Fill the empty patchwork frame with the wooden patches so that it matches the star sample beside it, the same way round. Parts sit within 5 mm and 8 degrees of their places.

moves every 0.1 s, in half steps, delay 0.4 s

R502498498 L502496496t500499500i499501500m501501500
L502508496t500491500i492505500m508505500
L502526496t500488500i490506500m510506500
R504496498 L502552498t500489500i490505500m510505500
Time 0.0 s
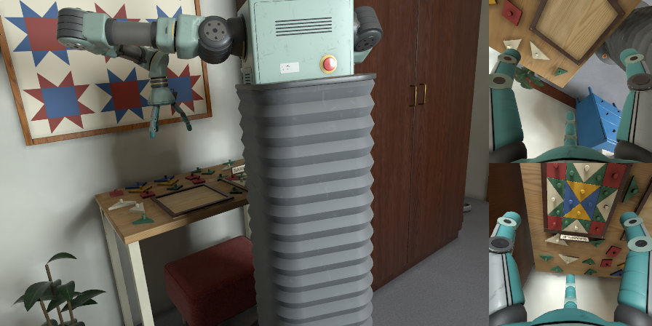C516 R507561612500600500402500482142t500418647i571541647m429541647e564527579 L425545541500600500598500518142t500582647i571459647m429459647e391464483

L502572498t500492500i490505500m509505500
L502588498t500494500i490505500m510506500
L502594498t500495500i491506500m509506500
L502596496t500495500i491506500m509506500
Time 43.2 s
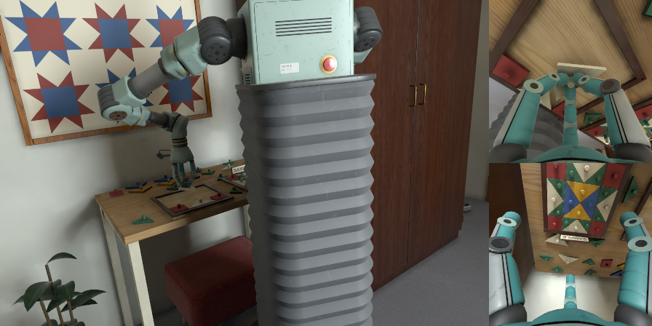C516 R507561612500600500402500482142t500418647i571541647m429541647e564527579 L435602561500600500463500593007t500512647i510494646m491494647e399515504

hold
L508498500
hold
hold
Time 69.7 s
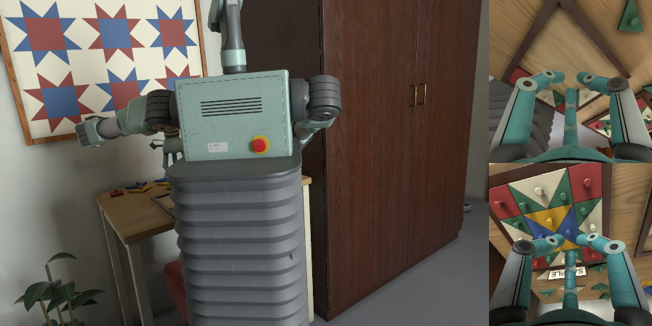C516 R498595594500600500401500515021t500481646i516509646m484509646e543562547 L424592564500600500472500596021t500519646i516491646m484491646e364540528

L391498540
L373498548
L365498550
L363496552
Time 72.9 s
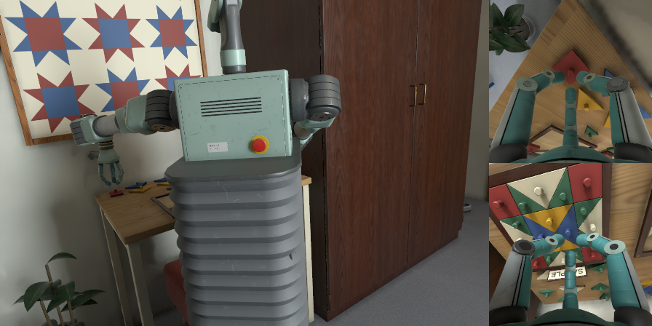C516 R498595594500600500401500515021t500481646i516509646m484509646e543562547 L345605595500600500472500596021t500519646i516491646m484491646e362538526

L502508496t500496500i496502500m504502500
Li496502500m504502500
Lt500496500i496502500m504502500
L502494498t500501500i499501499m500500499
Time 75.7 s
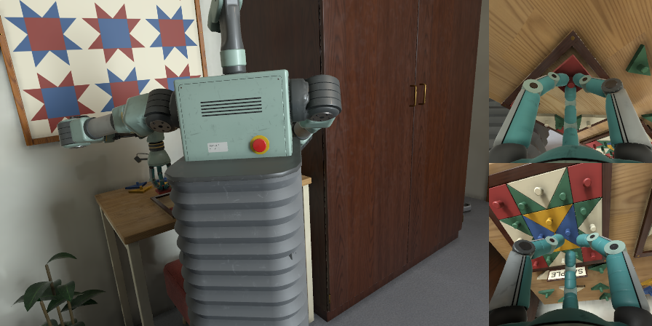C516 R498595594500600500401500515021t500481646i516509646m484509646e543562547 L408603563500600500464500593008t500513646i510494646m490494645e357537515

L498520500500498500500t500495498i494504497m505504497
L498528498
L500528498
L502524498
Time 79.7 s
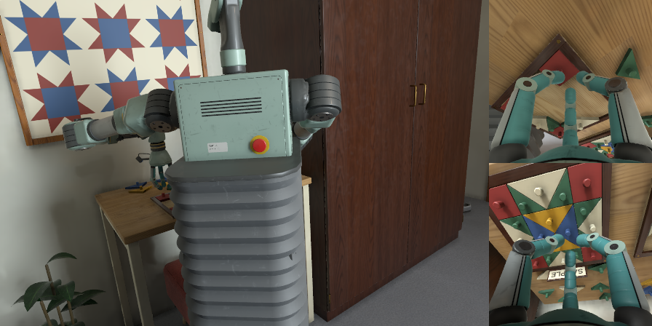C516 R498595594500600500401500515021t500481646i516509646m484509646e543562547 L409603573501600500464500593021t500519647i516491646m484491646e361541522

L548500663
L544502649
L538506635
L530506614
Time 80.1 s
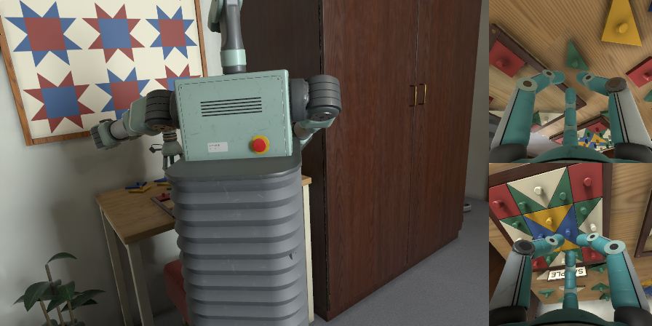C516 R498595594500600500401500515021t500481646i516509646m484509646e543562547 L416601597500600499464501593021t500519647i516491646m484491646e372544538

L525506590
L517504560
L510502530
hold
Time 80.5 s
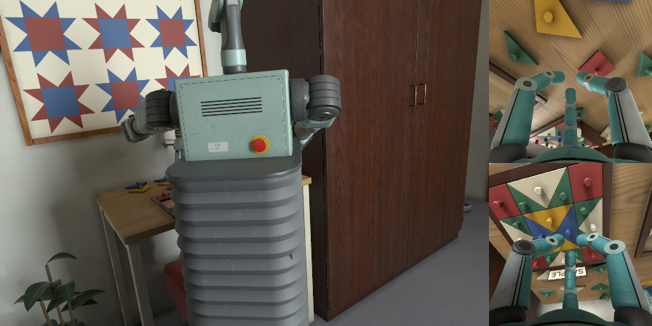C516 R498595594500600500401500515021t500481646i516509646m484509646e543562547 L423602625500600499464501593021t500519647i516491646m484491646e398543559

hold
hold
hold
hold
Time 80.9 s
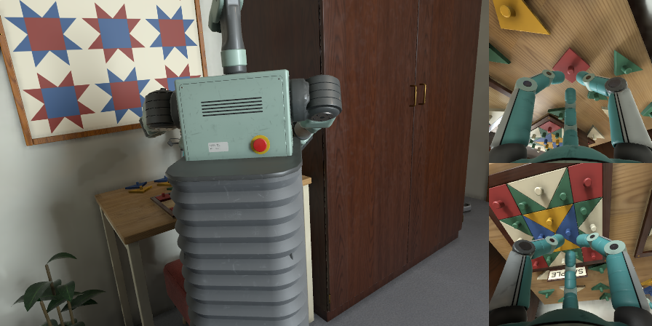C516 R498595594500600500401500515021t500481646i516509646m484509646e543562547 L426603633500600499464501593021t500519647i516491646m484491646e408541564

hold
hold
L502496494
hold
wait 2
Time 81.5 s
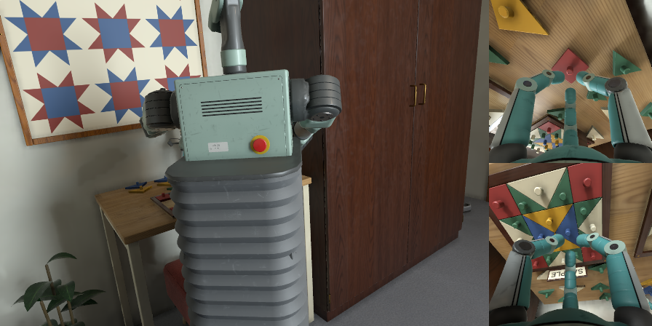C516 R498595594500600500401500515021t500481646i516509646m484509646e543562547 L426603633500600500464500593021t500519647i516491646m484491646e408541564

L502512496
L502530496
L502544496
L502544496t500495500i497502500m503502500
L502534496i496502500m504502500
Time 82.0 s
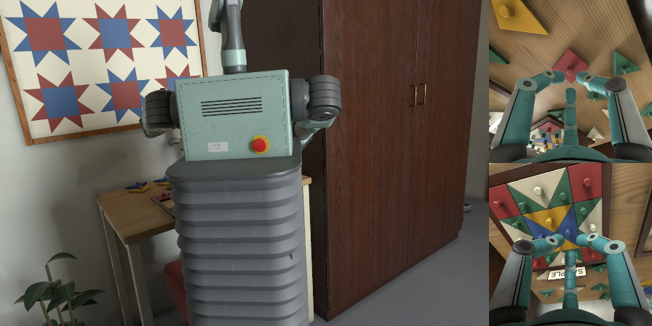C516 R498595594500600500401500515021t500481646i516509646m484509646e543562547 L426603633500600500464500593021t500519647i516491646m484491646e408541564

L502522496t500494500i496502500m504502500
L500510496t500495500i496502500m504502500
Lt500495500i496502500m504503500
Li498501500m504503500
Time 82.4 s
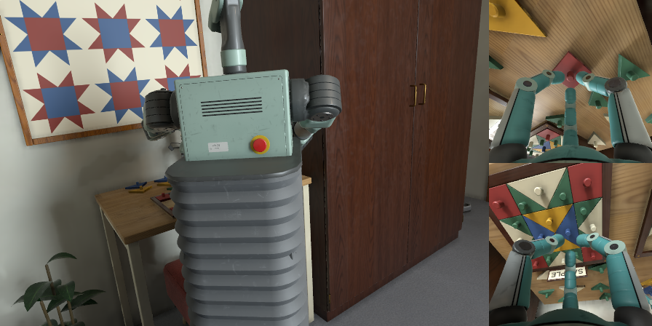C516 R498595594500600500401500515021t500481646i516509646m484509646e543562547 L425610633500600500464500593020t500517647i516491646m484491647e410544564

L502494494t500497498i496502498m504502498
L502480496t500494496i492504495m508504495
L502462492t500491495i489507493m511506493
L508444480m511506493
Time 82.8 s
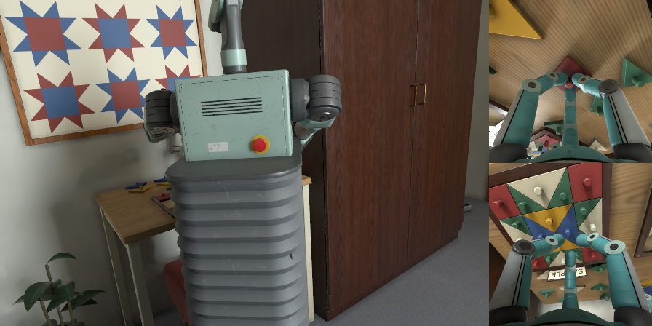C516 R498595594500600500401500515021t500481646i516509646m484509646e543562547 L426613633500600500464500593009t500511647i512493647m488493647e411546564

L515436458500502500500i490506494
L525444426500504500500
L532456400500508500500
L538474381498508500500
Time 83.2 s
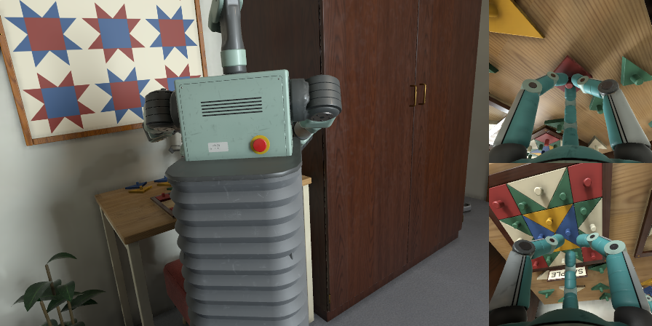C516 R498595594500600500401500515021t500481646i516509646m484509646e543562547 L426610633500600500464500593007t500510646i511494646m489494646e408544564

L540488375498510500500
L542496373498510500500
L542502375498510500500
L540506377498510500500e465530463
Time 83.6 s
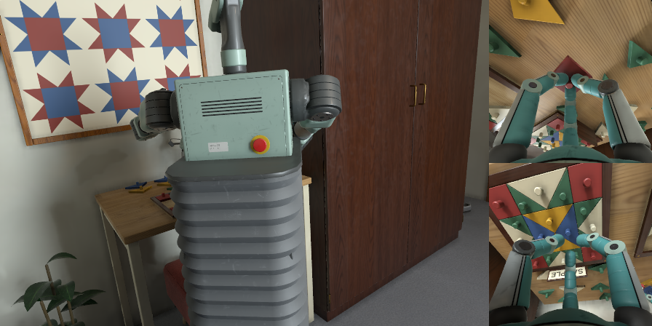C516 R498595594500600500401500515021t500481646i516509646m484509646e543562547 L429602624500600501466499594007t500510646i511494646m489494646e398543559

L538510385498510498500e474528470
L531510406498508498500
L523508432
L515504460498504500500
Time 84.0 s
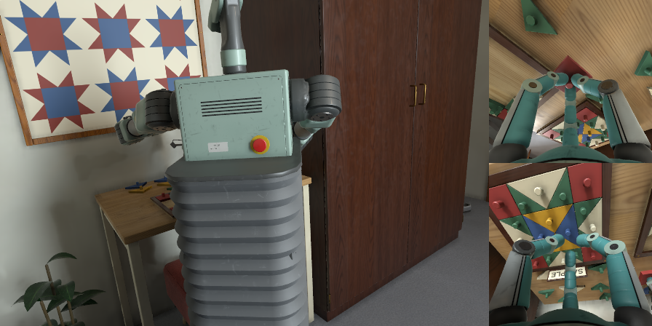C516 R498595594500600500401500515021t500481646i516509646m484509646e543562547 L435601603499600501471499596007t500510646i511494646m489494646e387545552

hold
hold
L502496496
hold
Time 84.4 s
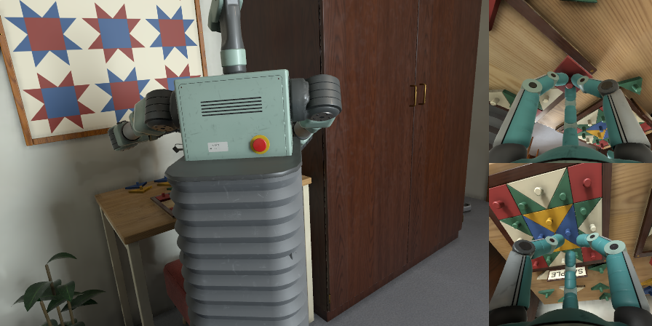C516 R498595594500600500401500515021t500481646i516509646m484509646e543562546 L441603587500600500475500597007t500510646i511494646m489494646e383548547

hold
L500508500500498500500
L498520502500496500500
L498530502
L500530502
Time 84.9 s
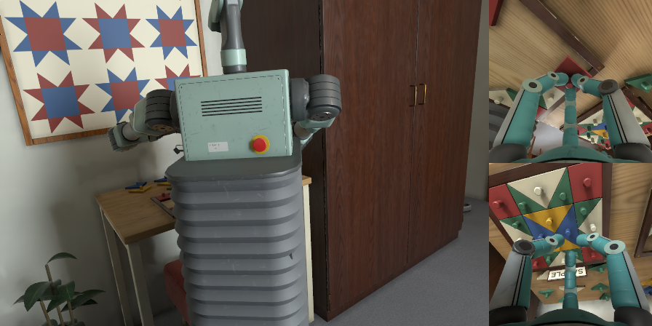C516 R498595594500600500401500515021t500481646i516509646m484509646e542562546 L441603584500600499477501597007t500510646i511494646m489494646e383549547

L500524500
L502518500
L504512500502500500500
L504508502
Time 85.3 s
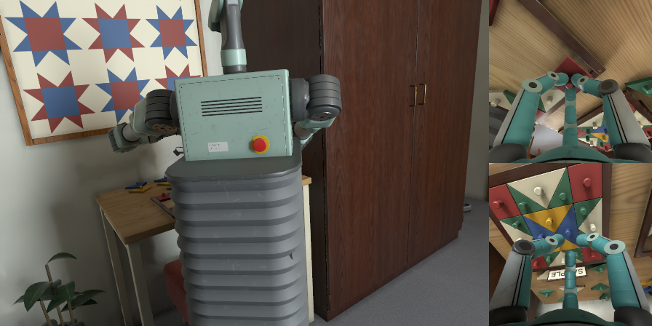C516 R498595594500600500401500515021t500481646i516509646m484509646e543562546 L441606585500600499475501597007t500510646i511494646m489494646e383550546

L504506504
hold
L504500500
hold
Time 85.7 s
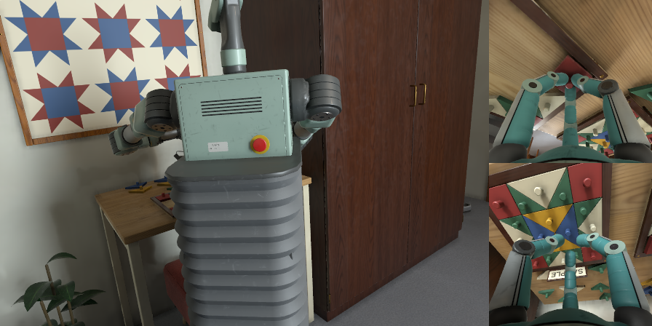C516 R498595594500600500401500515021t500481646i516509646m484509646e543562546 L441610585500600499475501597007t500510646i511494646m489494646e383552546

L502498498i489505494
hold
hold
hold
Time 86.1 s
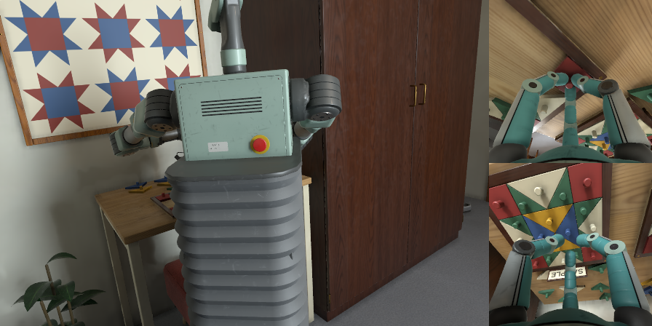C516 R498595594500600500401500515021t500481646i516509646m484509646e543562546 L442611586500600500475500597007t500510646i511494646m489494646e384553546

hold
L502496500
hold
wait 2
Lt500494497i492504496m508504496
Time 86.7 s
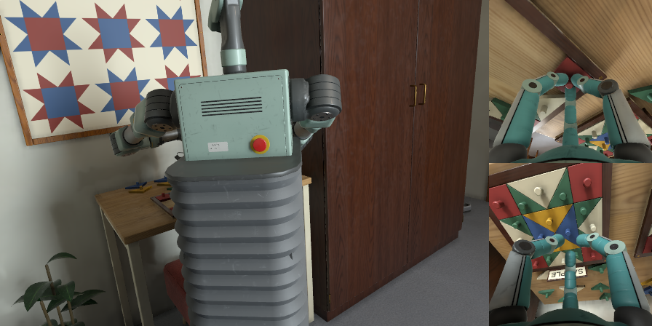C516 R498595594500600500401500515021t500481646i516509646m484509646e543562546 L442612586500600500475500597007t500510646i511494646m489494646e384553546

Lt500498499i497501499m503501499
Lt500501500i501500500m499500500
Lt500502500i502499500m498499500
Lt500503500i502499500m497499500
hold
Lm500500499
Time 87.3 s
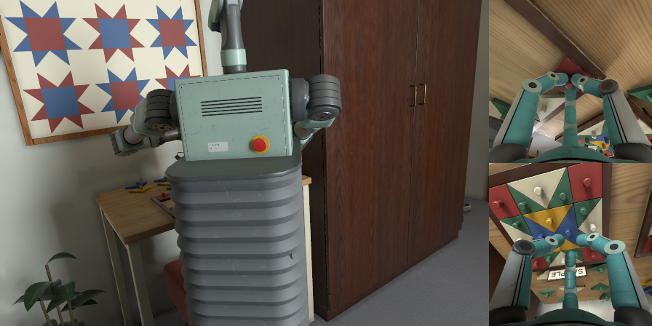C516 R498595594500600500401500515021t500481646i516509646m484509646e543562546 L442612586500600500475500597008t500510646i511493646m489493647e384553546

Lt500502500m501500500
L500496498t500505500i502498500m498499500
Lt500505500i503498500m497498500
hold
hold
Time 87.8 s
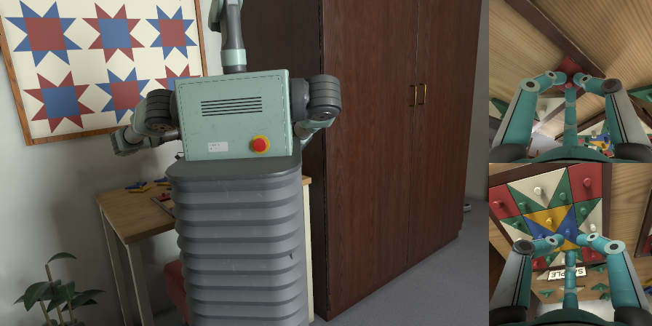C516 R498595594500600500401500515021t500481646i516509646m484509646e543562546 L442611586500600500475500597014t500514647i514492647m486492646e384553546

hold
hold
L502480498
L506464504
L522446528500504500500
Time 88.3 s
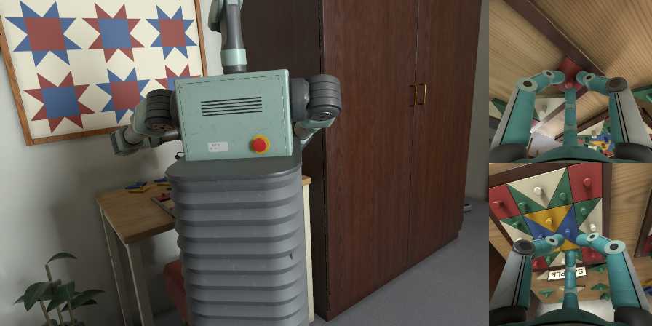C516 R498595594500600500401500515021t500481646i516509646m484509646e543562546 L441611586500600500475500597022t500519647i517490647m484490646e384553546

L539444559500508500500
L559454593500512500500
L570472615500514500500
L576490625500514500500
L572500621502514502500
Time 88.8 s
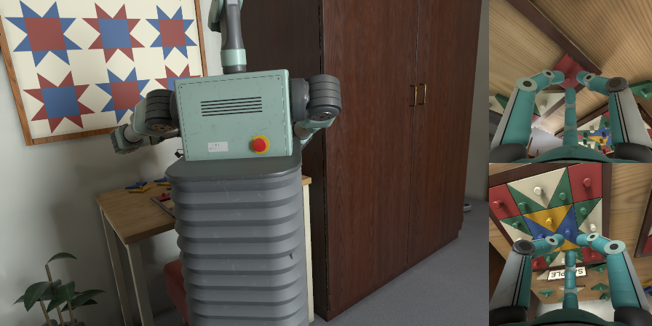C516 R498595594500600500401500515021t500481646i516509646m484509646e543562546 L442607588500600500475500597022t500519647i517490647m484490646e385551548

L561504597502510502500
L545504571502508500500
L525502538502504500500
hold
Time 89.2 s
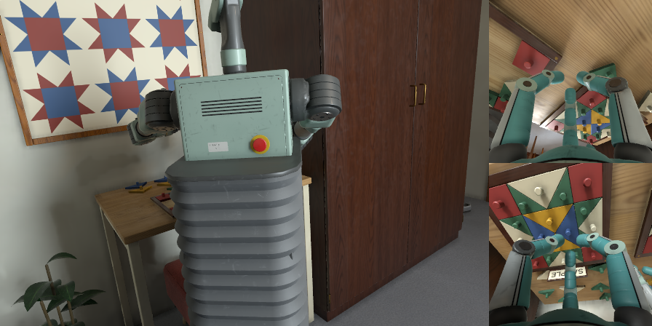C516 R498595594500600500401500515021t500481646i516509646m484509646e543562546 L453602606500600499482501598022t500519647i517490647m484490646e400546559

hold
hold
hold
L502516500
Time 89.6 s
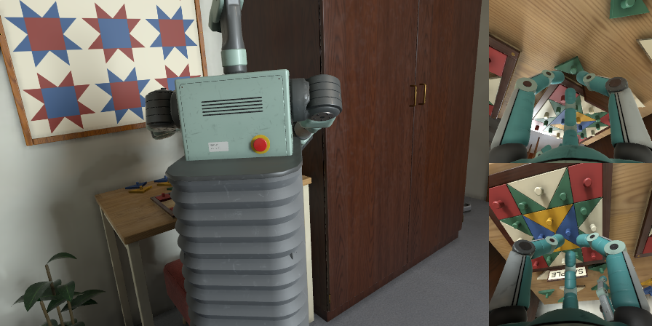C516 R498595594500600500401500515021t500481646i516509646m484509646e543562546 L461603620500600499488501599022t500519647i517490647m484490646e415544566

L502534500
L502546500
L500546498t500496500i496502500m503502500
L500536498t500495500i496503500
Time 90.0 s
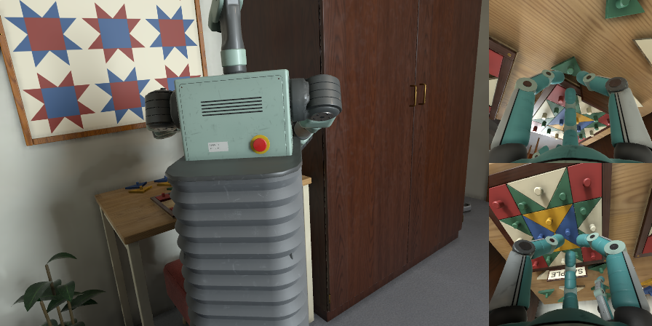C516 R498595594500600500401500515021t500481646i516509646m484509646e542562546 L461603620500600500488500599022t500519647i517490647m484490646e416544566

L502524498t500495500i496503500m504502500
L502510498t500495500i495503500m504502500
L502504496t500495500i495503500m504502500
Lt500495500i495503500m504502500
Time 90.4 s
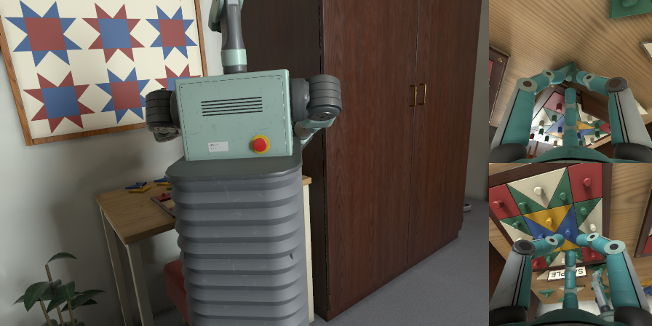C516 R498595594500600500401500515021t500481646i516509646m484509646e542562546 L461610621500600500488500599021t500518647i516491647m484491646e418547566

L500496496t500498499i496502498m503502499
L502482496t500495496i492504495m507504495
L500464494t500491494i489506492m511506493
L496444484500498500500
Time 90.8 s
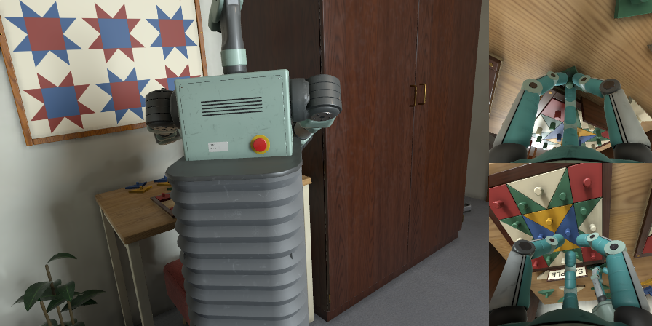C516 R498595594500600500401500515021t500481646i516509646m484509646e543562546 L461613621500600500488500599010t500512647i511494648m488493647e418549565

L489438464500494500500t500492496
L475444426500482500500
L462458389500468500500
L452478359500456500500
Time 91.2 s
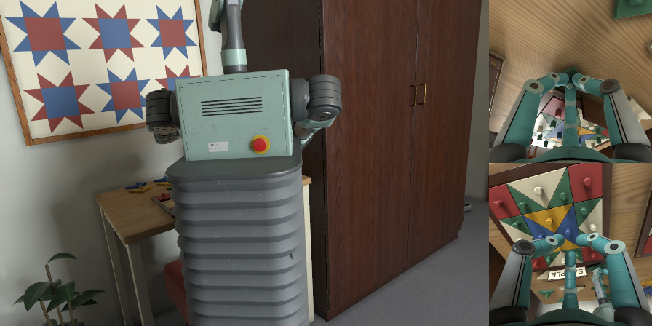C516 R498595594500600500401500515021t500481646i516509646m484509646e542562546 L461610621500600500488500599008t500511646i510494646m489494646e417547566

L448492345500450500500
L446504343500446500500
L450510351498448500500
L460510377498458500500
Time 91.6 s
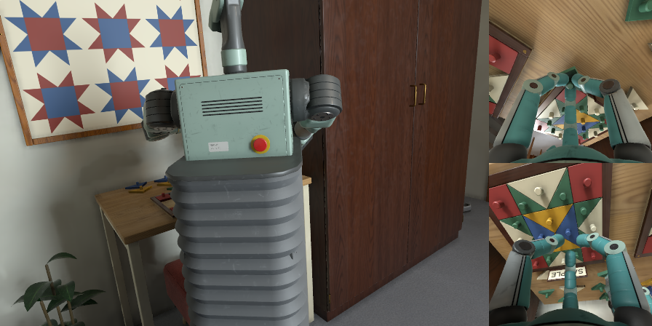C516 R498595594500600500401500515021t500481646i516509646m484509646e543562547 L458602611500600500479500598007t500511646i510494646m489494646e406545563

L471508410498472500500
L483504448
L492500474498494500500
hold
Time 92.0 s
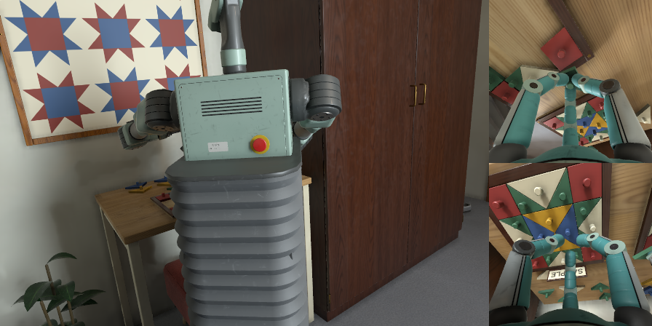C516 R498595594500600500401500515021t500481646i516509646m484509646e543562547 L449602586500600501452499588007t500511646i510494646m489494646e388549551

hold
hold
L500508500
L498518500
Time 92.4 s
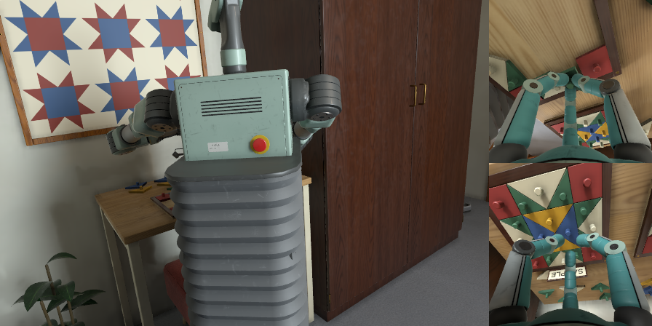C516 R498595594500600500401500515021t500481646i516509646m484509646e543562546 L445604574500600500441500581007t500511646i510494646m489494646e382552545

L498528500
L500528498
L502524498
L502518498502498500500
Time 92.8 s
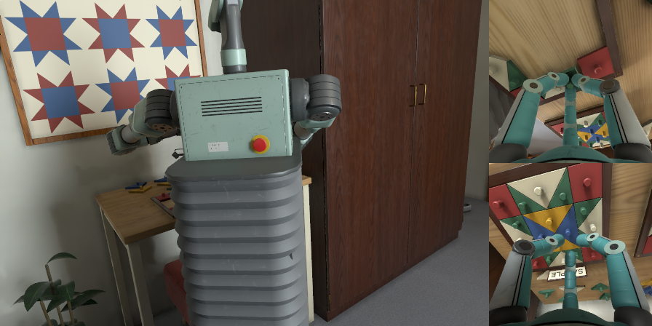C516 R498595594500600500401500515021t500481646i516509646m484509646e542562546 L445605574500600500441500581007t500511646i510494646m489494646e382552544

L502514500
L504510500
L506506502
hold
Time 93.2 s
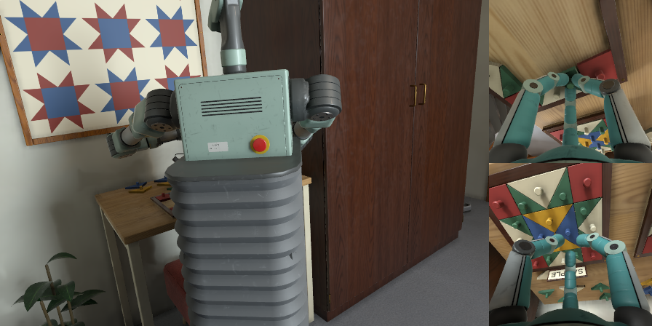C516 R498595594500600500401500515021t500481646i516509646m484509646e542562546 L445610574500600500441500581007t500511646i510494646m489494646e382555543

L504500500
hold
hold
hold
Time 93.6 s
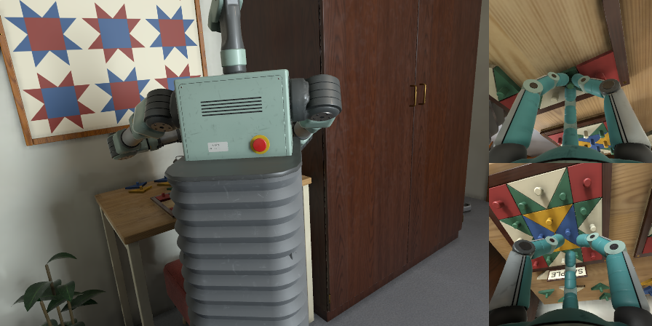C516 R498595594500600500401500515021t500481646i516509646m484509646e542562546 L445611575500600500440500580007t500511646i510494646m489494646e382556543

Lt500496498i495503497m505503497
Lt500501500i499500500m501500500
Lt500502500i501499500m499499500
Lt500502500i502499500m498499500
hold
Lt500501500
Lt500504500i504498500m497498500
Lt500505500
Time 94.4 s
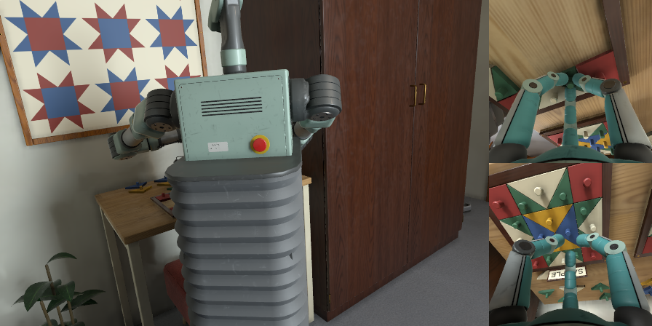C516 R498595594500600500401500515021t500481646i516509646m484509646e542562546 L445612575500600500440500580012t500513646i512493646m487493646e383556543

Li503498500
hold
hold
Lm499500500
hold
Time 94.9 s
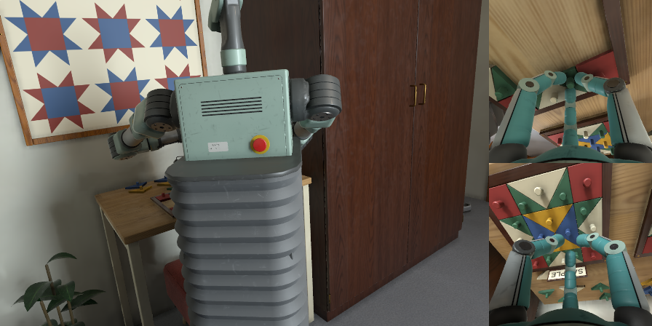C516 R498595594500600500401500515021t500481646i516509646m484509646e542562546 L445612575500600500440500580019t500518646i515491646m485491646e383556543

hold
L500480498
L494462502
L470446514500494500500
L440442529502486500500
L405450545502480500500
L381464556502476500500
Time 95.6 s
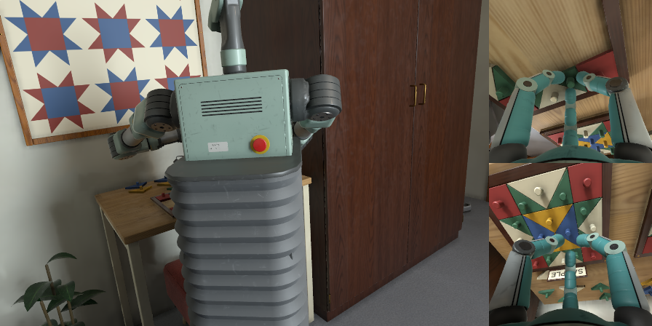C516 R498595594500600500401500515021t500481646i516509646m484509646e542562546 L445611575500600500440500580022t500519646i516491646m483491646e383556543

L367480564502476502500
L363490566502474502500
L363494568504474502500
L363496568504474502500
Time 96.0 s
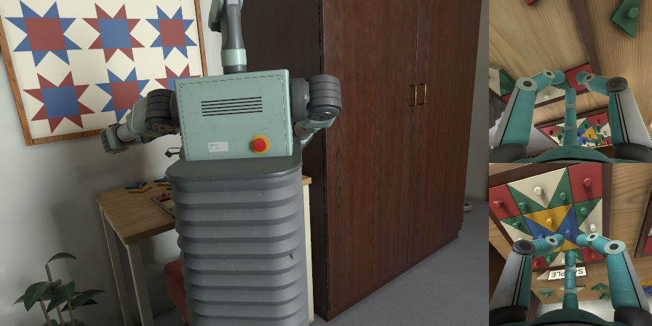C516 R498595594500600500401500515021t500481646i516509646m484509646e542562546 L432602582500600501433499574022t500519646i516491646m483491646e375548540

L363496566504476502500
L363496566504476502500
L363498566504474502500
L363502564504474502500
